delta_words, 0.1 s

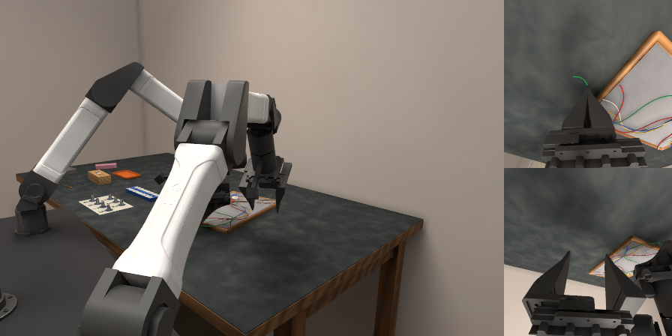R 36 292 842, 15 89 43, -96 2 28, 60. L -145 370 924, 3 100 2, -8 -1 100, 0. Camera 394, 0 23 97, 100 -1 0

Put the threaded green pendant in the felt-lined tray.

L right 2 up 11 away 1 tipaway 0
